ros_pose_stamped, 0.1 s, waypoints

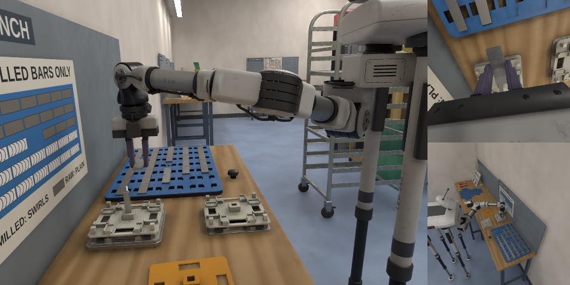R 794 194 135, 0 -1 -100, -97 -25 1, 24. Base. Camera 462 926 377, 17 -95 -24, -99 -17 -3
pose: {position: {x: 0.7940, y: 0.1943, z: 0.1347}, orientation: {x: 0.792, y: -0.611, z: 0.001, w: 0.005}}
gripper: {position: 0.0242}
base: {forward: 0.0000, left: 0.0000, turn_left: 0.000}

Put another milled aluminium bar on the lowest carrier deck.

pose: {position: {x: 0.8122, y: 0.2474, z: 0.1372}, orientation: {x: 0.795, y: -0.606, z: -0.003, w: 0.001}}
gripper: {position: 0.0143}
base: {forward: -0.0007, left: -0.0003, turn_left: 0.000}
